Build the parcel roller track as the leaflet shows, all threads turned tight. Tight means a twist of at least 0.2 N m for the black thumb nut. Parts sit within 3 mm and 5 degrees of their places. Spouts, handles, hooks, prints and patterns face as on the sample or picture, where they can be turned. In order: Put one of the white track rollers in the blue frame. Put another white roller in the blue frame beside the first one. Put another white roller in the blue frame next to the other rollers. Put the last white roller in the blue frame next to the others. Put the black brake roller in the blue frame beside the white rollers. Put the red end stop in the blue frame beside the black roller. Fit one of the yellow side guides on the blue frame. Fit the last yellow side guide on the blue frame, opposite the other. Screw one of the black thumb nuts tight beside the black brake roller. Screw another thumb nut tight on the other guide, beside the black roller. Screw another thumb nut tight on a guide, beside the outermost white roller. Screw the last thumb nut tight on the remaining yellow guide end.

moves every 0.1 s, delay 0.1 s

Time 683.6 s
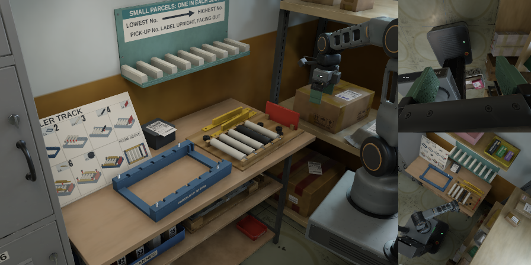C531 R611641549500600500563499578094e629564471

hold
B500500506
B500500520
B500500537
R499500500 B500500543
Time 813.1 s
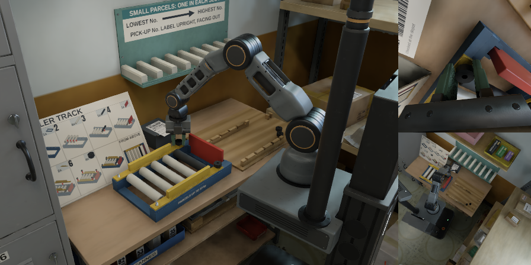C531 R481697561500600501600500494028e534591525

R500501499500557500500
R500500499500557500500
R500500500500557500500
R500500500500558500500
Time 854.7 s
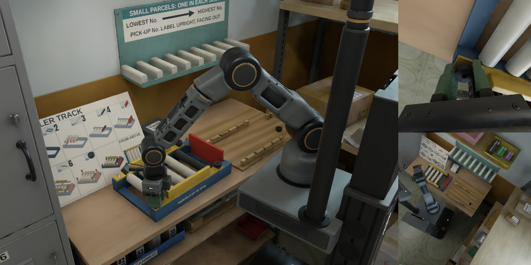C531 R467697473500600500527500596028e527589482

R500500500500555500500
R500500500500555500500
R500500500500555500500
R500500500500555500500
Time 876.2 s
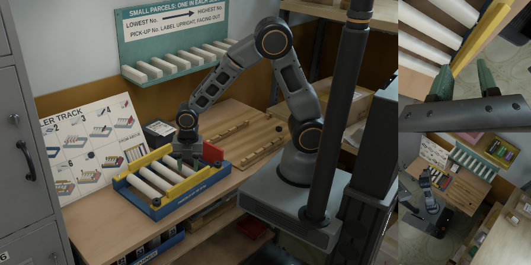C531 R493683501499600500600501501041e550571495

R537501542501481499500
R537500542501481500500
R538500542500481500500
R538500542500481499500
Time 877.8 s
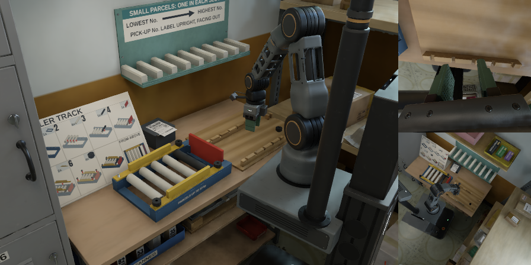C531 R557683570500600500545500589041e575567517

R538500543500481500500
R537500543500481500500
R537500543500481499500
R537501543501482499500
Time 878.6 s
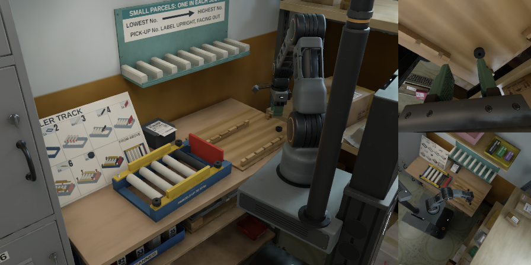C531 R586684602500600500496500600041e584577537

R515521518500492500500
R510527512501495500500
R505530506
R502530502
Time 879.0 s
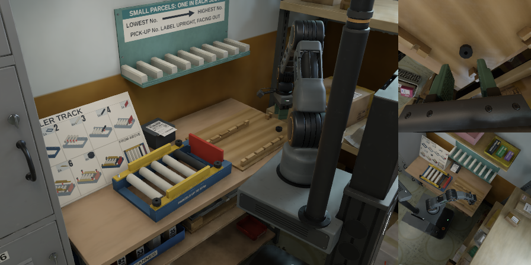C531 R592693609500600500485500599041e587584546

R500523501
R500515500
R499507500
hold
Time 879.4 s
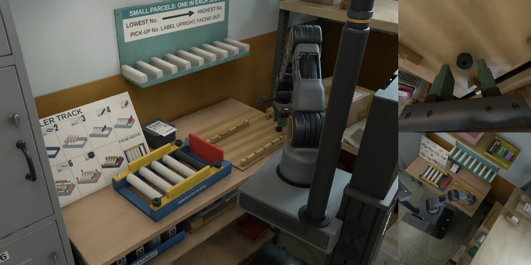C531 R592702609500600500485500599041e588589551

R500500500
hold
R500501500
R500506500500503500500
R500512500500505500500
R500515500500504500500
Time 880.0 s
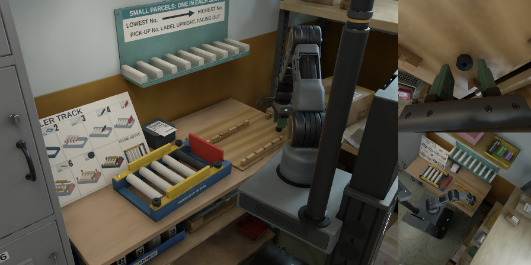C531 R592703609500600501487499599041e588590552

R500514500500502500493
R500511500500501500500
R500507500
hold
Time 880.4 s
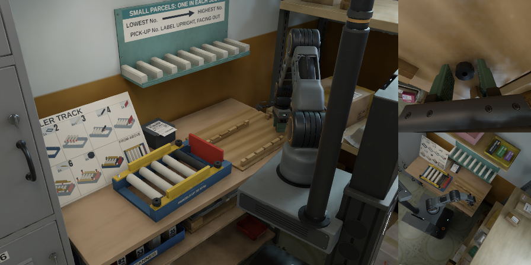C531 R592709609500600500491500600039e588593555

R500501500500500500493
hold
R500500500500500500493
hold
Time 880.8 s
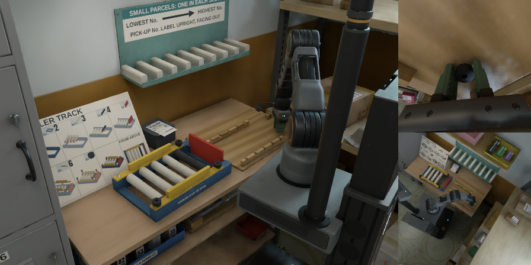C531 R592710609500600501491500600028e588594555

R500500500500500500493
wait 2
R500492500
R500482500
R500468500
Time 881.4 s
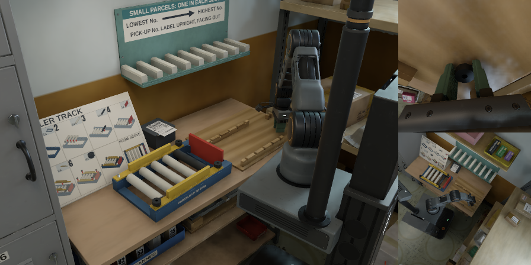C531 R592709609500600500491500600028e588593555

R499457499
R496450497500498500500
R489451493500494500500
R474464484499487500500
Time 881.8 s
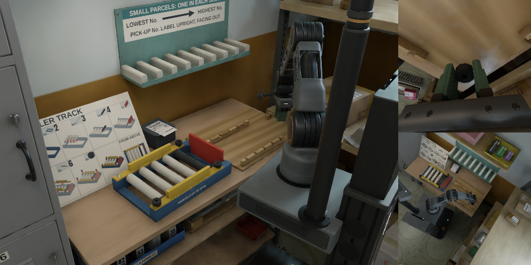C531 R592692609500600501490499600028e587584546

R460479476499481500500
R452492470500477500500
R451497469500476500500
R451500469499476500500
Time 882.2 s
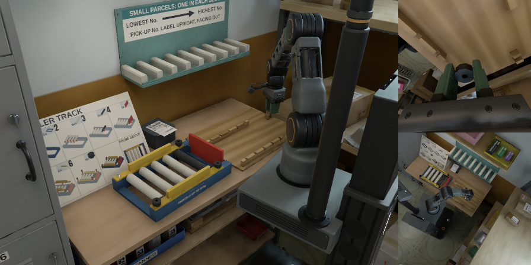C531 R577682600501600501466499594028e581576536

R451501470499476500500
R451501470500476501500
R451500470500476501500
R451500469500476501500
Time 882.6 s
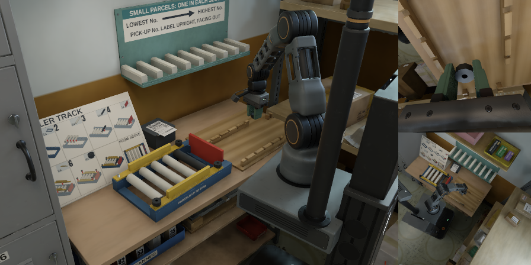C531 R557682587501600501436500577028e573572529

R451501469500476500500
R451501469500476500500
R450500470499476501500
R450500470499476501500
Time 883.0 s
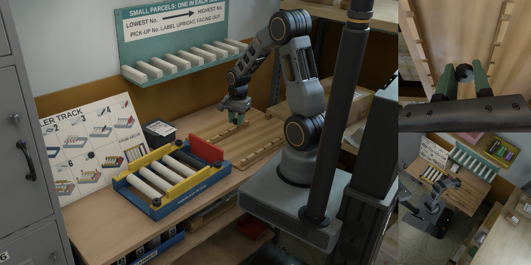C531 R536682575501600501414500551028e566571523

R450500470500476501500
R450501470500476500500
R451501470500476500500
R451501470499475500500
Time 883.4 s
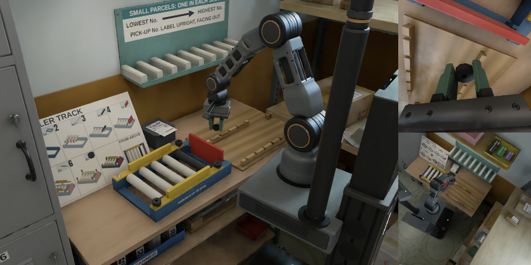C531 R516681562500600501402500519028e558572519

R450500470499476501500
R450500470500476501500
R450501470500476501500
R450501470500476501500
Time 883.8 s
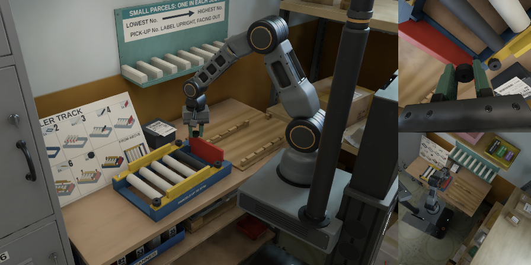C531 R495682550500600501401500484028e549575515

R450501470499476500500
R450500470499476500500
R450500470500476501500
R450500470500476501500
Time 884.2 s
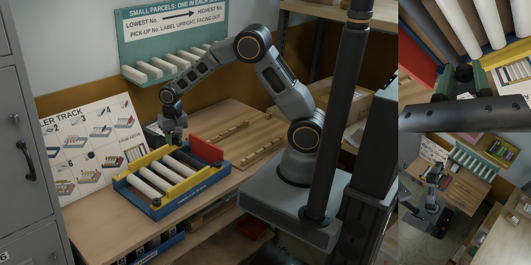C531 R475682537501600500413501451028e538581511

R450501469500476501500
R450501470500476500500
R452501470500477500500
R455502473499479501500
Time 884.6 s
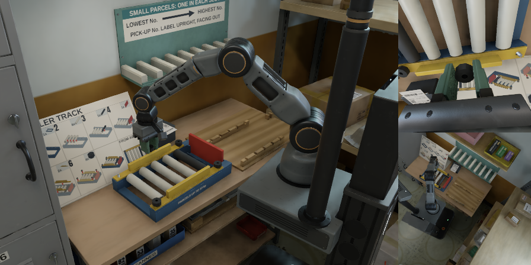C531 R454682525500600501435501424028e526591506

R460504476499481501500
R466507480500483501500
R471512482500486500500
R478519486500489500500
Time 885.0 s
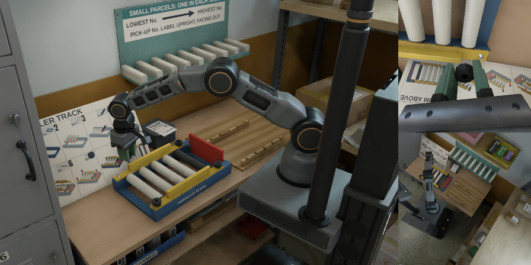C531 R437683514500600501459500409028e516604502

R484524491500492501500
R491521496500496501500
R497514499
R500507500
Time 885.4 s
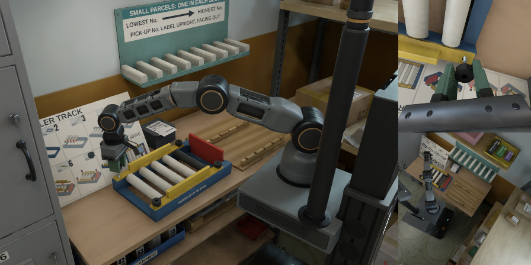C531 R430692510500600501470501404028e510616500

hold
hold
hold
R500503501500499500500
R500505501
